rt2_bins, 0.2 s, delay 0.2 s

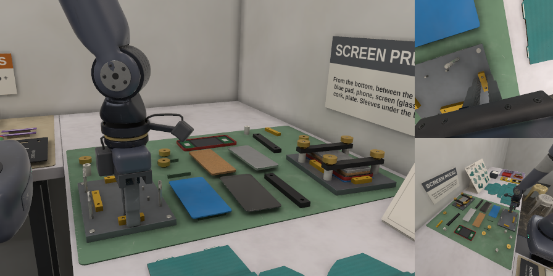R 325 -115 25, 0 0 -100, -1 -100 0, 17. Base. Camera 236 -635 320, 37 88 -31, 92 -38 1

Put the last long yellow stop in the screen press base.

0 132 131 149 128 127 128 216 128 128 128
